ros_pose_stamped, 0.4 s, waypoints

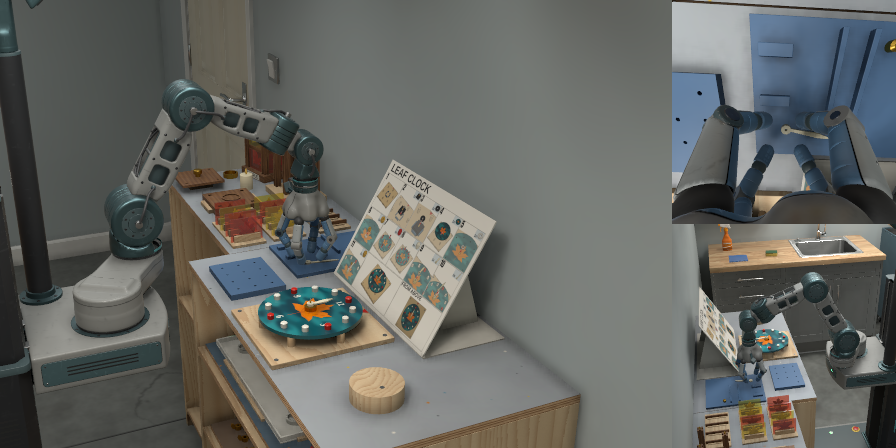R 544 134 30, 0 0 -100, 75 -66 0, 48, tips 0 -34 157, 34 0 158, 0 33 158, -33 0 157. Base. Camera -140 -1639 871, 37 85 -38, 92 -39 0
pose: {position: {x: 0.5440, y: 0.1339, z: 0.0303}, orientation: {x: 0.911, y: 0.412, z: 0.001, w: 0.001}}
gripper: {position: 0.0484}
thumb: {thumb_x: 0.0000, thumb_y: -0.0340, thumb_z: 0.1573}
index: {index_x: 0.0335, index_y: 0.0000, index_z: 0.1576}
middle: {middle_x: 0.0000, middle_y: 0.0334, middle_z: 0.1577}
ring: {ring_x: -0.0333, ring_y: 0.0000, ring_z: 0.1575}
base: {forward: 0.0000, left: 0.0000, turn_left: 0.000}

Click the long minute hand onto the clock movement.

pose: {position: {x: 0.5568, y: 0.1314, z: 0.0381}, orientation: {x: 0.863, y: 0.505, z: -0.003, w: -0.006}}
gripper: {position: 0.0681}
thumb: {thumb_x: 0.0000, thumb_y: -0.0437, thumb_z: 0.1578}
index: {index_x: 0.0431, index_y: 0.0000, index_z: 0.1573}
middle: {middle_x: 0.0000, middle_y: 0.0438, middle_z: 0.1575}
ring: {ring_x: -0.0438, ring_y: 0.0000, ring_z: 0.1572}
base: {forward: 0.0001, left: 0.0000, turn_left: 0.000}
